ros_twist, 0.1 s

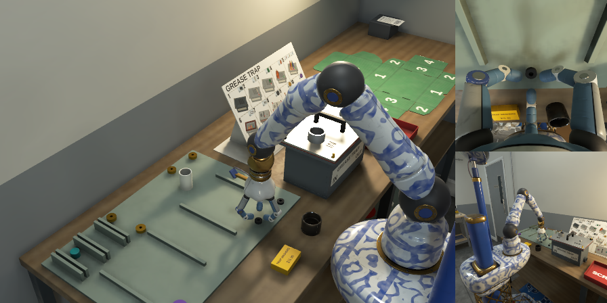R 471 55 33, 0 0 -100, -50 -87 0, 32, tips 0 -24 133, 20 12 133, -21 12 132. Base. Camera -132 975 1057, 50 -64 -59, -79 -61 -1

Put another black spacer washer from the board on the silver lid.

twist: {linear: {x: 0.000, y: 0.000, z: 0.000}, angular: {x: 0.00, y: 0.00, z: 0.00}}
gripper: {position: 0.031}
thumb: {thumb_x: 0.000, thumb_y: 0.000, thumb_z: 0.000}
index: {index_x: 0.000, index_y: 0.000, index_z: 0.000}
middle: {middle_x: 0.000, middle_y: 0.000, middle_z: 0.000}
cmd_vel: {linear: {x: 0.000, y: 0.000}, angular: {z: 0.00}}
